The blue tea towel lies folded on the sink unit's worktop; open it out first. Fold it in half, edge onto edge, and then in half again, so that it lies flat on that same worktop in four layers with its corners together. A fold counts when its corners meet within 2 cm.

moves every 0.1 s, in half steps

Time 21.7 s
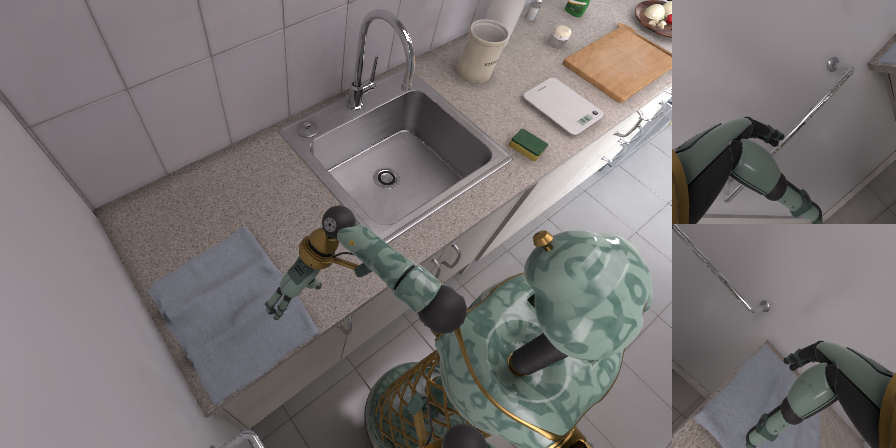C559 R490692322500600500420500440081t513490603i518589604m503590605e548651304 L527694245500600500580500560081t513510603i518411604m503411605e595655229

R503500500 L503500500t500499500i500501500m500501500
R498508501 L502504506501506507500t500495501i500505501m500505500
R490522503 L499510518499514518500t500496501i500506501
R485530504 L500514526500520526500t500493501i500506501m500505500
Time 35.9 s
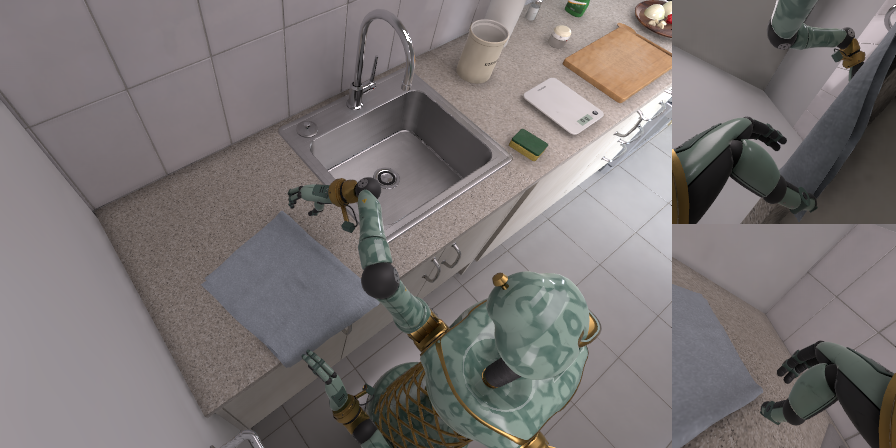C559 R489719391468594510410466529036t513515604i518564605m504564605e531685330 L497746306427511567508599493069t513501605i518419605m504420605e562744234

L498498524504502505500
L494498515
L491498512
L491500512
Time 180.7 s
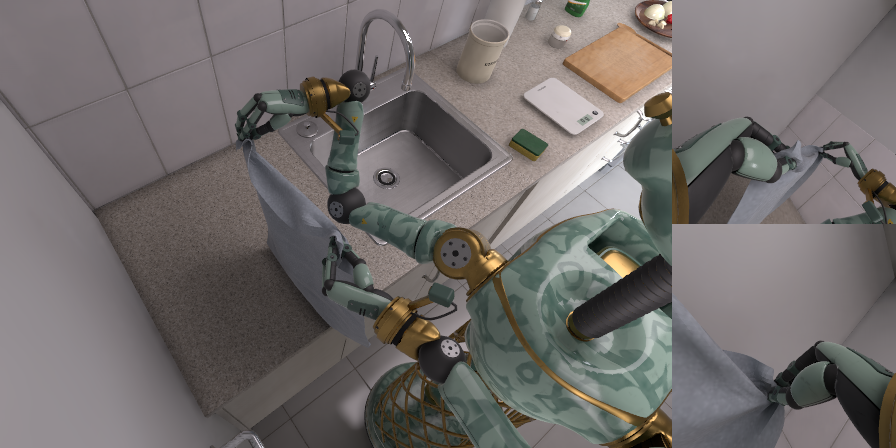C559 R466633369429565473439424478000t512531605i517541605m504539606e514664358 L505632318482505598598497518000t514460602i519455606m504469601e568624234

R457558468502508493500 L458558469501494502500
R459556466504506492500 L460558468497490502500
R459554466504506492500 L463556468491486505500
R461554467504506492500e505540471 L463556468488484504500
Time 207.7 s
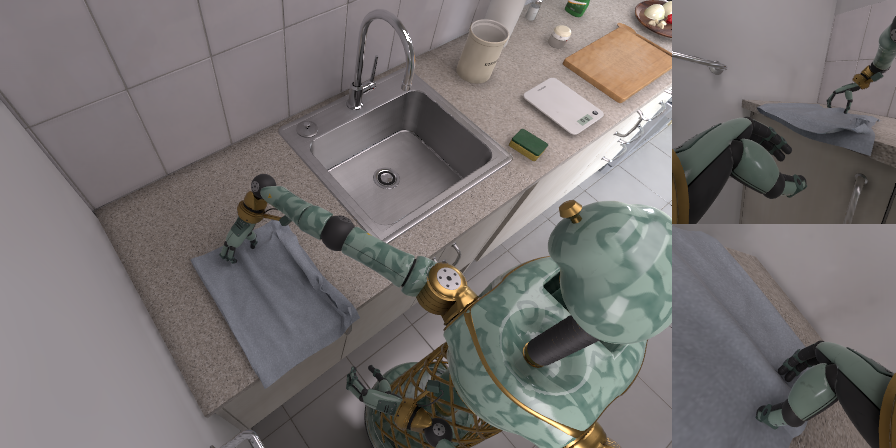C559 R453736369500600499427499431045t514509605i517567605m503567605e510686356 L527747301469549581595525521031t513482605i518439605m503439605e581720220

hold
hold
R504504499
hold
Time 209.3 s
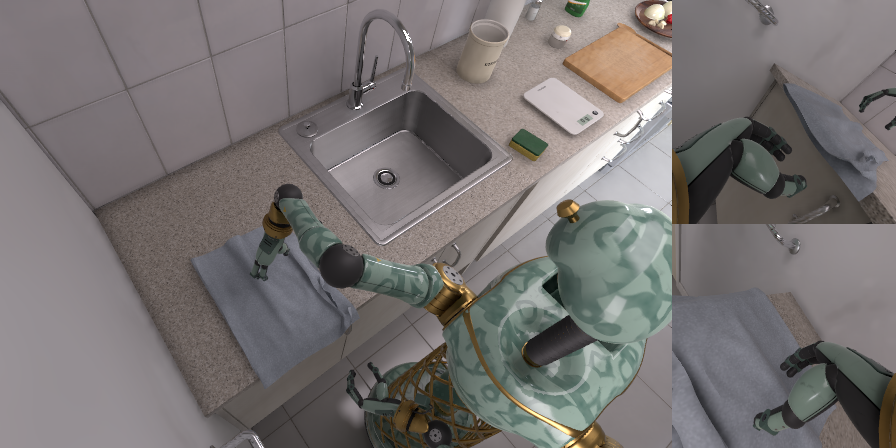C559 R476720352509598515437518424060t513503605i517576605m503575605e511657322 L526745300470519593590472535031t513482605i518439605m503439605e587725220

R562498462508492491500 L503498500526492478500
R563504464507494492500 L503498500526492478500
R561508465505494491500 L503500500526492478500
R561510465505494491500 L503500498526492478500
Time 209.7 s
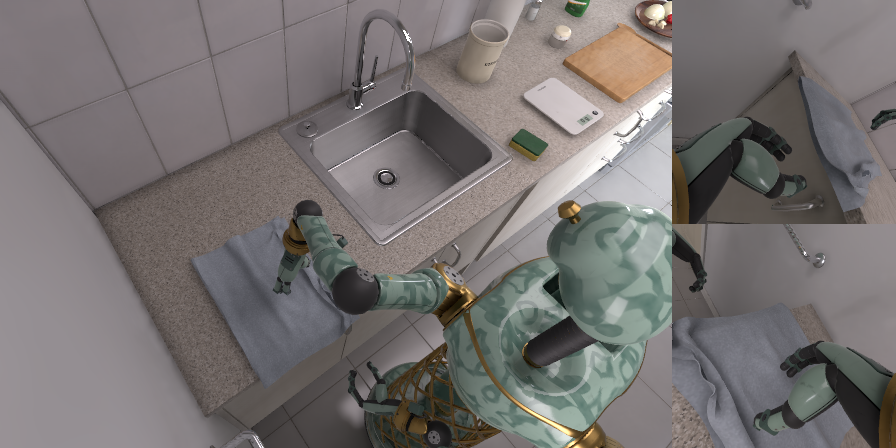C559 R489720345513597522442525422060t513503605i517576605m503575605e516654310 L526744300466506594581450532031t513482605i518439605m503439605e589726221

R563512464508494491500 L503500498526492478500
R563510464508494491500 L503498500526492478500
R560508466507494492500 L503498500524492479500
R538506478 L503500500515494486500
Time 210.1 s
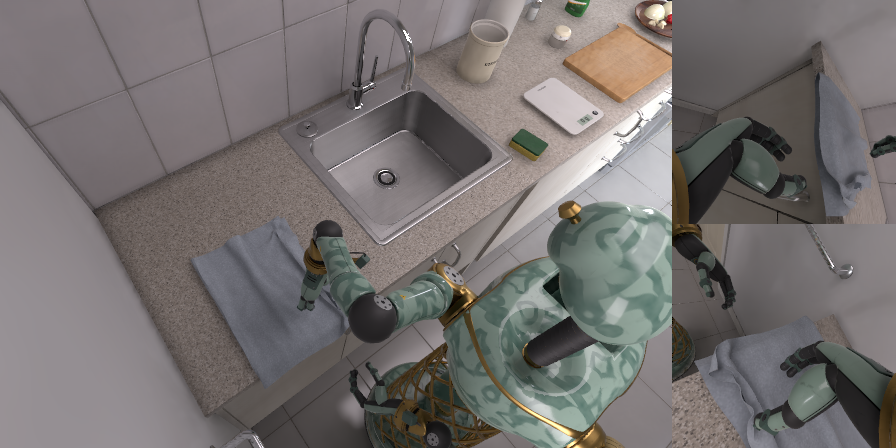C559 R502722337517594528447533422060t513503605i517576605m503575605e523653299 L526744300460494592569432525031t513482605i518439605m503439605e590728221

hold
L503500500500500500500
hold
hold
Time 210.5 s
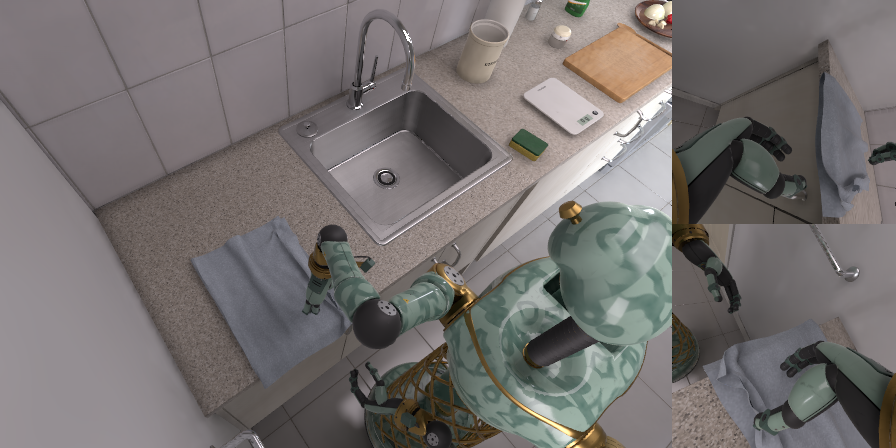C559 R504722336518594528448533421060t513503605i517576605m503575605e523653298 L526744300459493591567430524031t513482605i518439605m503439605e590728221

hold
R504498499
Le486488495
Le475476491
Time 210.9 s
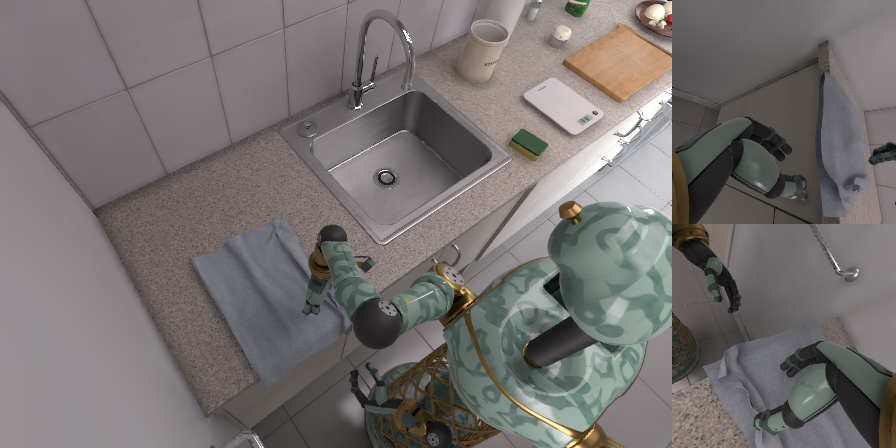C559 R504722336518594528448533421060t513503605i517576605m503575605e524653298 L526744300459493591567430525031t513482605i518439605m503439605e589727221

R502500499t500502500i500498500m500497500 L501500502t500502500i500498500m500498500e473472491
R486502483497500502500t500510500i500489500m500489500 L498498507505498491500t500508500i500492500m500493500e472478499
R467504465494502505500t500512500i500488500m500488500 L495498514511494479500m500493500
R459504454492502506500t500511500i500488500m500488500 L496498518513494472500
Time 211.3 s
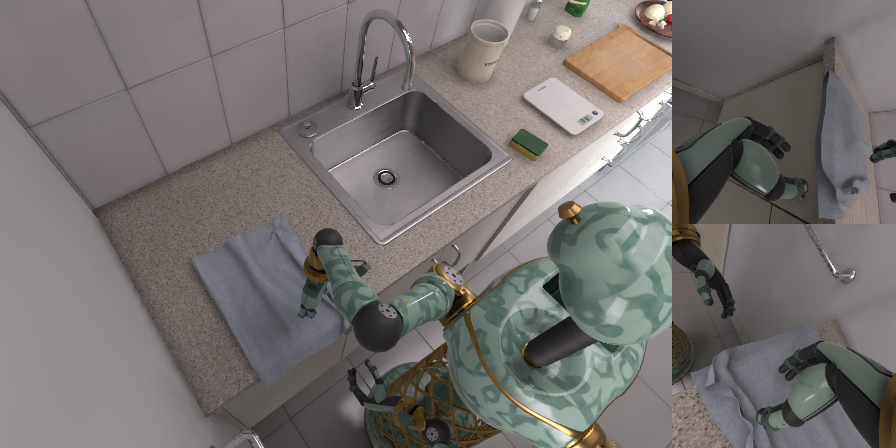C559 R500723332516595526447531421045t513510605i517567605m503567605e524654297 L525744301457492590561424523042t513488605i518433605m503434605e584723221

R456504450491502507500t500509500i500495500m500495500 L496496518513494472500
R456504450491502507500t500503500i500495500m500496500 L494496518513492472500
R457506452491504507500t500503500 L495496519513492472500
R457506452491504507500 L495496519513492472500
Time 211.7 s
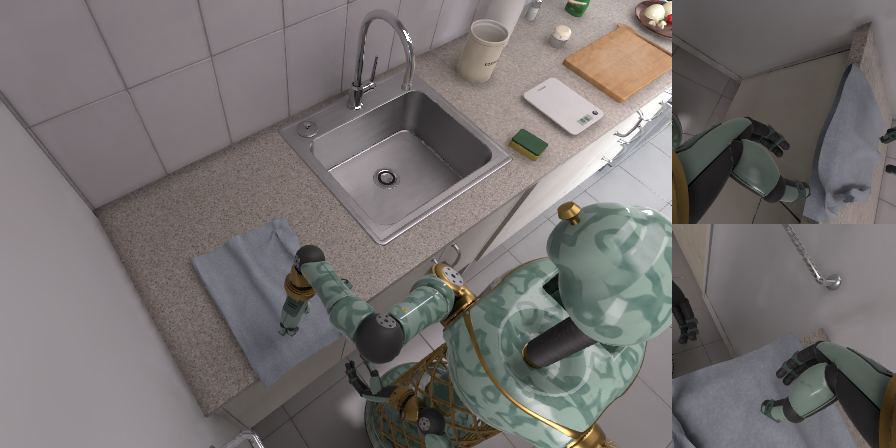C559 R490724321513597519444523420031t513517605i517560605m503560605e525657293 L523743305450493587541411517046t513490605i518431605m503432605e578720224

R456504453491502507500 L494496518516492472500
R457504452489502509500t500501500 L494496518516492472500
R457506452489504509500 L496498518513494472500
R457504452491504507500 L496496518513494472500
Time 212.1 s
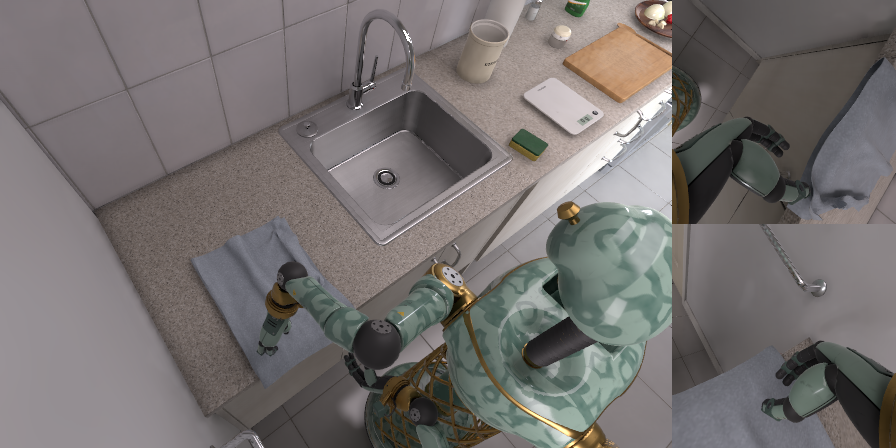C559 R479726310508599512441514420029t513518605i517559605m503560605e524659292 L521743309444495583520402508046t513490605i518431605m503432605e574717228

R457504452491502507500 L494496518513492472500
R457506452491502507500 L494496518513492472500
R457504455491504507500 L495496519515494473500
R474502470492502506500 L488498527509496483500
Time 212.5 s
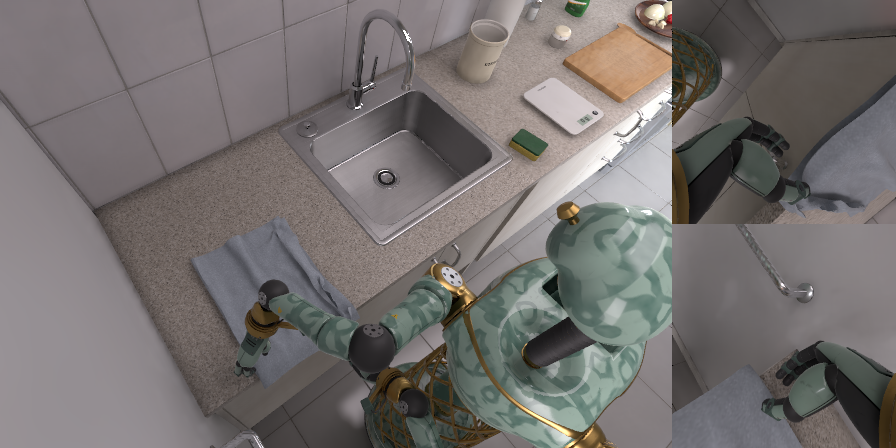C559 R469727300504600505439507421029t513518605i517559605m503560605e522662291 L519742313439499579498400498046t513490605i518431605m503432605e570715231

R493500488 L478502537
L474504545
L476504547
L490502539
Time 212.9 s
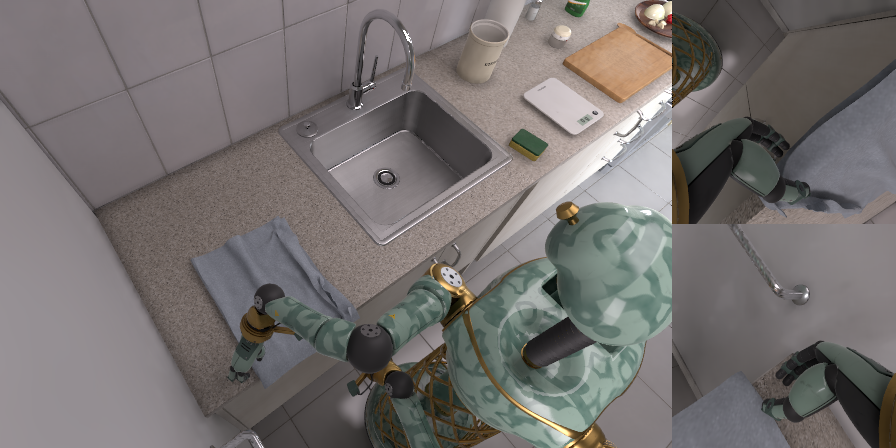C559 R467727298503600503439504421029t513518605i517559605m503560605e522662292 L513743321439500579495400496046t513490605i518431605m503432605e566713242

L508500529
L522500521
L526500518
L529502518
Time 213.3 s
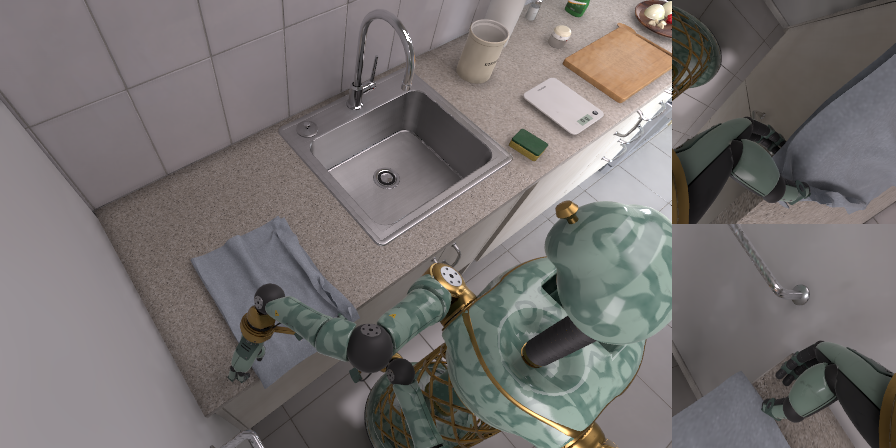C559 R467727298502600503439504421029t513518605i517559605m503560605e522662291 L515743328438500579496400496046t513490605i518431605m503432605e566715246

L529506515e502504509
L530508509e502502503
L530508502e505506496
L529508498
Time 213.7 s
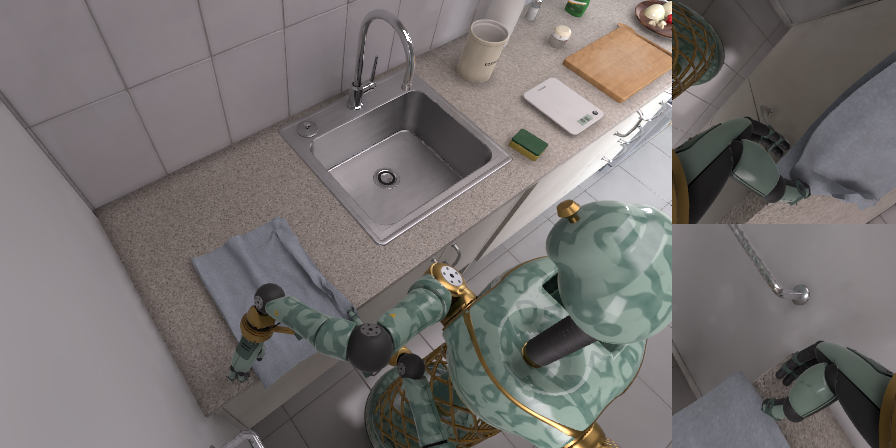C559 R467727298502600503439504421029t513518605i517559605m503560605e522662292 L521744330438500579496400497046t513490605i518431605m503432605e567716246

L528506493
L528508491
L527510489
L524510489
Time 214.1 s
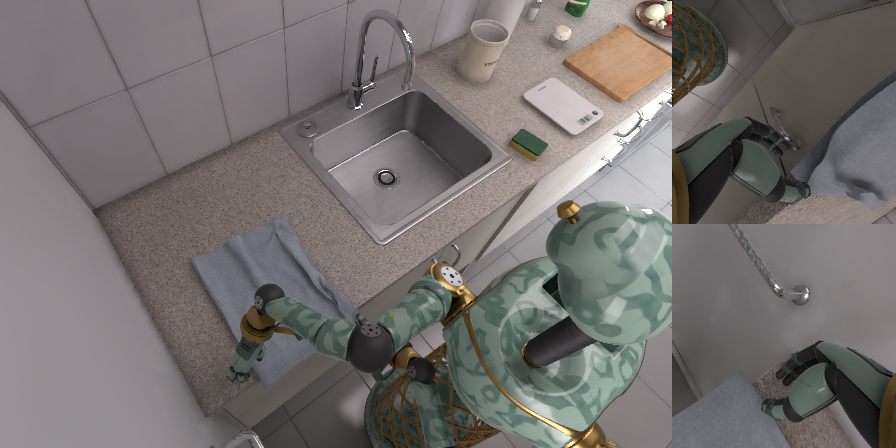C559 R467727298502600503439504421029t513518605i517559605m503560605e522662292 L526746329438500579496400497046t513490605i518431605m503432605e569719244

L522506486
L521496468
L523488452
L516488462
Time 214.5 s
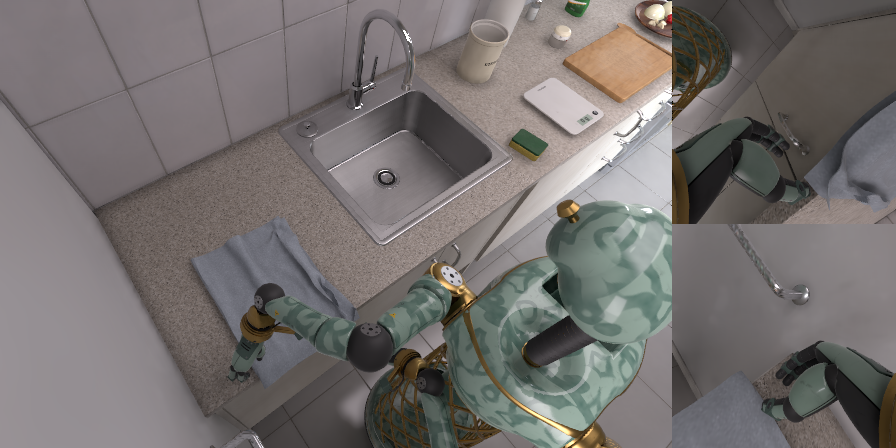C559 R467727298503600503439504421029t513518605i517559605m503560605e522662292 L531746322438500579495400497046t513490605i518431605m503432605e572720237

L509494485
hold
hold
hold
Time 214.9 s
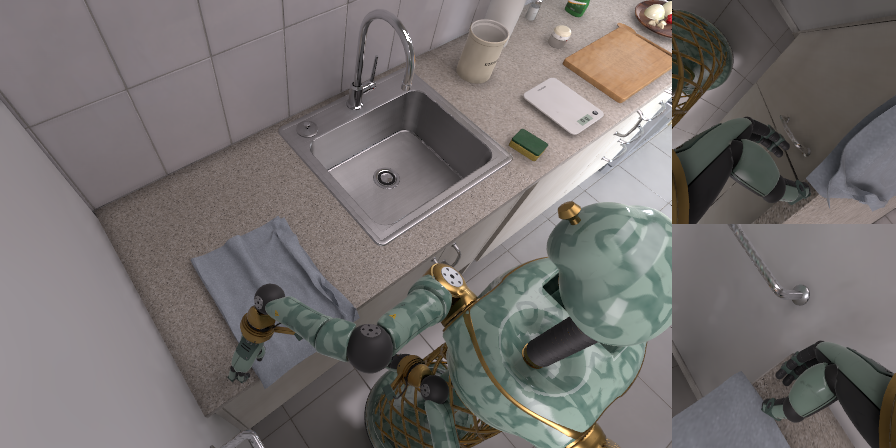C559 R467727298502600503439504421029t513518605i517559605m503560605e522662292 L531745320438500579496400497046t513490605i518431605m503432605e572720235

hold
R518516491502512499500 L477488500502500499500
R532534485503520498500e518506478 L454476506
R524536489502514499500e508502491 L452480520
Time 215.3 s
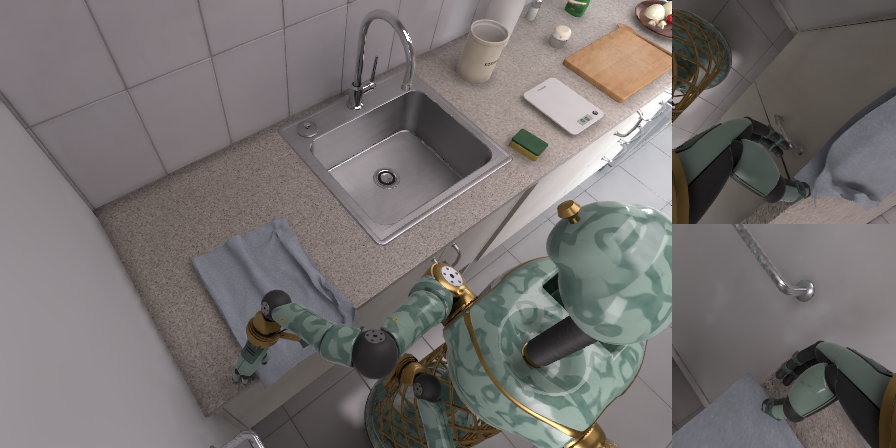C559 R470731297504600504433506426029t513518605i517559605m503560605e524663289 L526743321439500579495400496046t513490605i518431605m503432605e569716236

R510530497e494506502 L459490532
R504524502 L472496532
R504516502 L486498521
R504508499 L496500508501498502500
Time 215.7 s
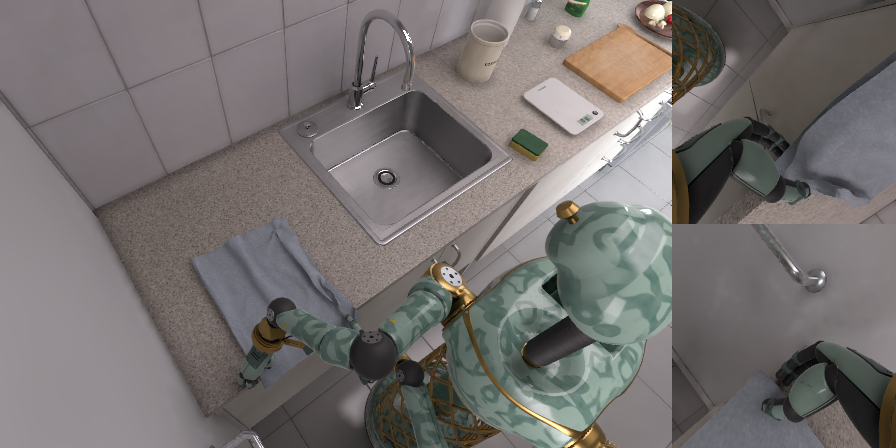C559 R471736297504600504431505427029t513518605i517559605m503560605e523664289 L519741327439500579495400496046t513490605i518431605m503432605e566713243

hold
hold
hold
hold
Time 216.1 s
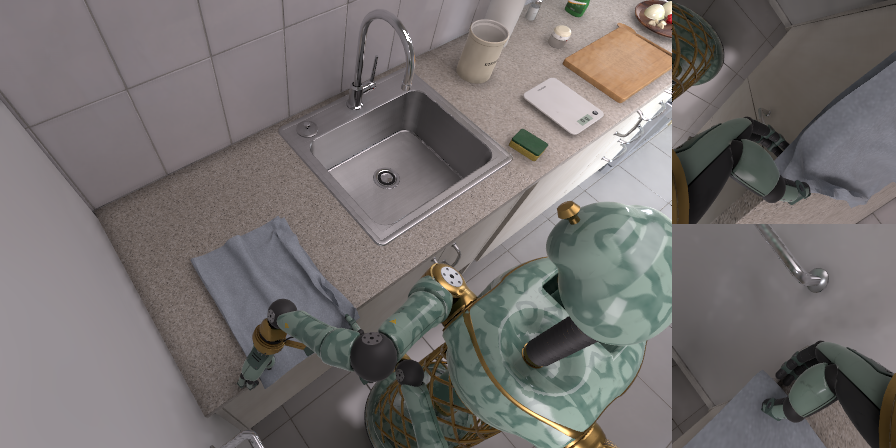C559 R471736296504600504432506427029t513518605i517559605m503560605e523664289 L519741327438499578495400495046t513490605i518431605m503432605e566714243

hold
hold
Rt500505500i500496500m500496500 L504496499t500494500i500504500m500504500
R504500499498500504500t500506500i500495500m500495500 Lt500493500i500505500m500505500
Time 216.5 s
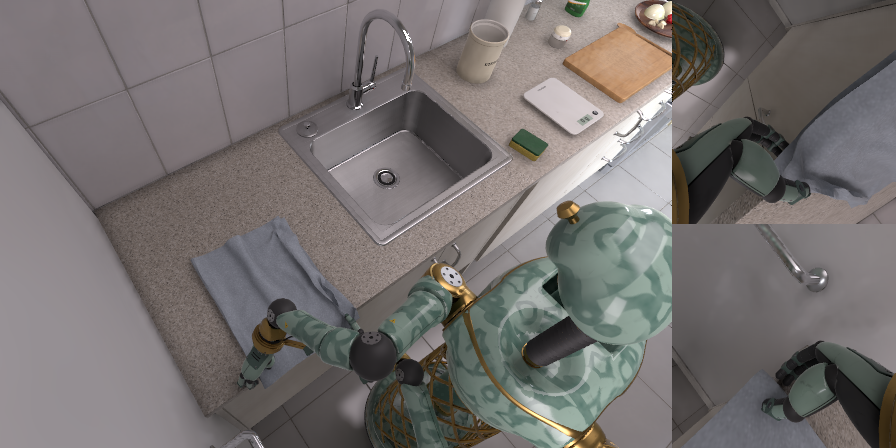C559 R471736296504600504432506427027t513519605i517559605m503559605e523664289 L519741327438499578495400495045t513489605i518432605m503432605e566713243

Ri500495500m500495500 L504496499i500505500m500505500
Rt500505500i500495500m500495500 L503496500t500495500i500505500m500505500
R503500500t500505500i500495500m500495500 L503496500t500495500i500505500m500505500
Rt500505500i500494500m500495500 L504496499t500495500i500505500m500505500
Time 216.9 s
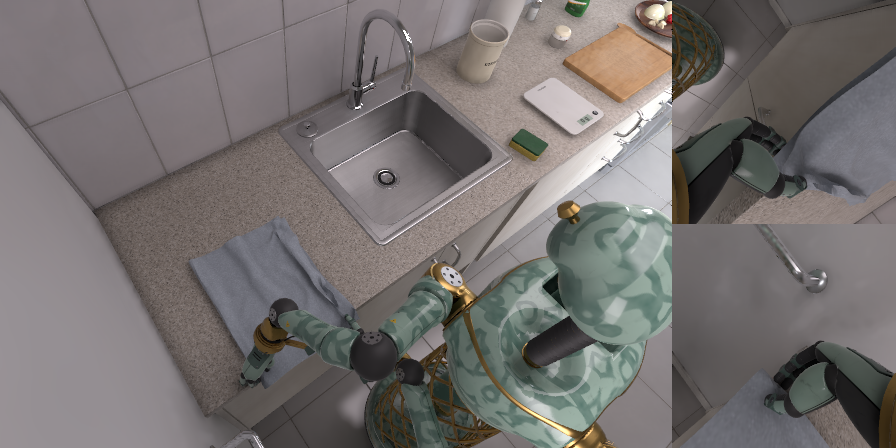C559 R471736296502600503431504427015t513525605i517552606m503553605e523664289 L519740327438499578495400495031t513482605i518439605m503439605e565713243

Rt500506500i500494500m500495500 L504496499t500495500i500505500m500505500
Rt499506500i500494500m500495500 L503496500t500495500i500505500m500505500
Rt500507500i500494500m500495500 L503494500t500495500i500505500m500505500
Rt500507499i500494499m500495500 Lt500495500i500505500m500505500
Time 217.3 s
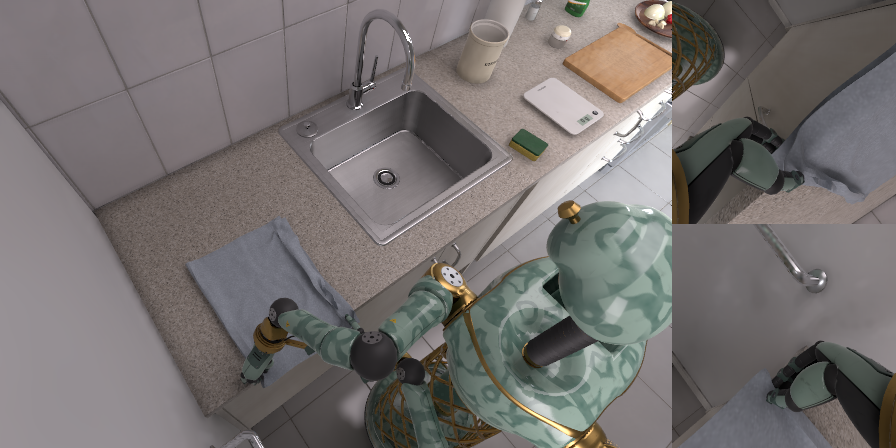C559 R471736296502600503431504427004t513530605i517546606m503547606e523664289 L519739327438499578495400495019t513476605i518444605m503445605e565712243

Rt500508500i500493499m500494500 L504496499t500494500i500505500m500506500
Rt500508499i500494498m500494499 L504496499t500494500i500505500m500506500
Rt500504499m500494499 Lt500494500i500505500m500506500
Rt500509498m500496499 Lt499494500i500505500m500506500
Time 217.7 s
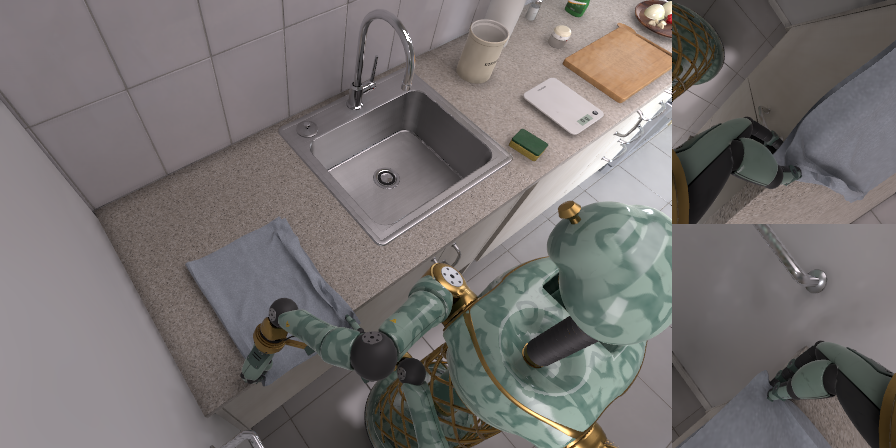C559 R471736296502600503431504427000t513533606i518544606m503542606e523664289 L519739327438499578495400495007t513470605i518450605m503452606e565712243

Rt500514496i499492497m500496498 Lt499494500i500505500m500506500
Rt501518494i499490496m501495497 Lt500493500i500505500m500506500
Rt501519494i499489496 Lt500493499i500506499m500506499
Lt500492499i500507499m500507499
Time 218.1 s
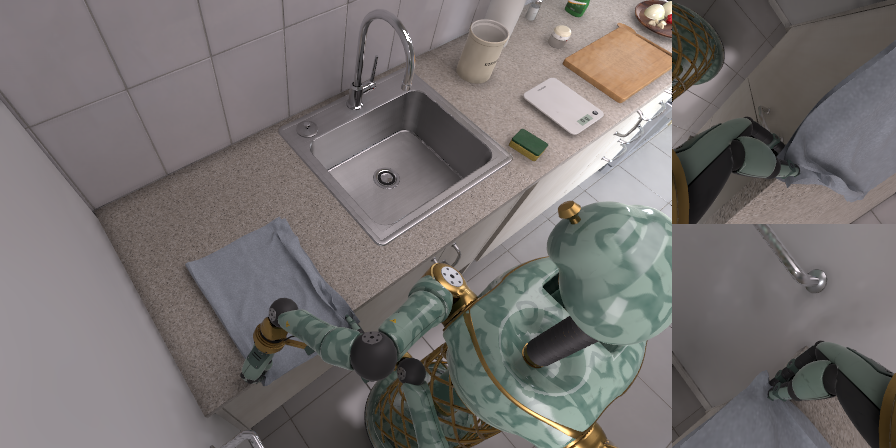C559 R471736296502600503431504427000t513534606i519544606m504542606e523664289 L519739327438499578495400495000t513467606i518454606m503456607e565712243

Li500507498
Rm500494498 Lt500490497i500504498m501503498
Ri497489496 Lt500485496i499507498m501504497
Rm500494497 Lt501481494i499510497m501506497
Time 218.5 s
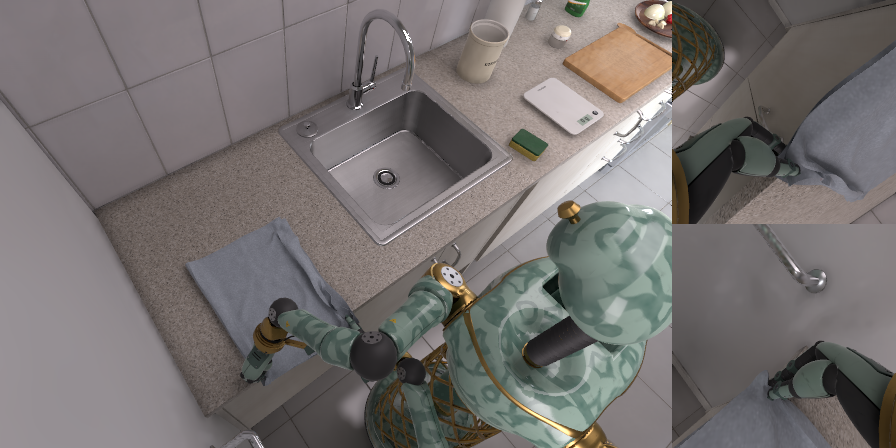C559 R471736296502600503431504427000t513533606i519543606m504541606e523664289 L519739327438499578495400495000t513466606i519454606m503458607e565712243

Rt501519494 Lt501481494m501507497
Li498511496
hold
hold
hold
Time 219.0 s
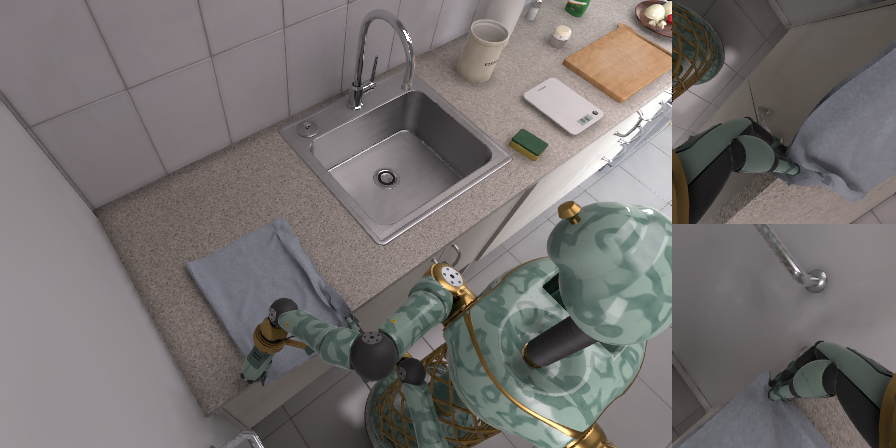C559 R471736296502600503432504427000t513533606i518543606m503541606e523664289 L519739327438499578495400495000t513466606i518454606m504458607e565712243

R504498502 L503498500498502501500
R504482512495500504500 L502492499499506508500
R501462524489500509500 L502484496499510518500
R500454533486500511500 L504482495499512521500
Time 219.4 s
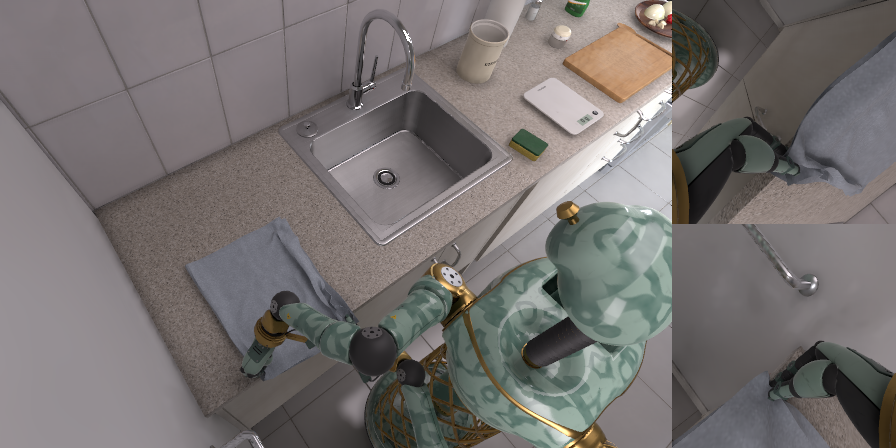C559 R471732299499600499431499427000t513533606i518543606m503541606e523661291 L519737327441496581502400496000t513466606i517454606m504458607e565711242

R501456540487500510500 L502482496497512522500
R495460549490500510500 L500482497494512525500
R490464556492502509500 L499482496491512527500
R487466561493504508500 L498484494489512529500
